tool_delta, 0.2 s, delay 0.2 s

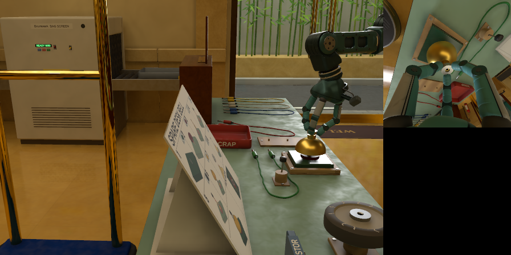R 354 328 1046, -28 96 1, -96 -28 1, 22, tips 0 -19 153, 17 10 152, -17 10 152. Base. Camera 1323, 0 29 96, 100 0 0

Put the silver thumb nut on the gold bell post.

R502501501500472600485t500505498i494498498m507497497 B500500500
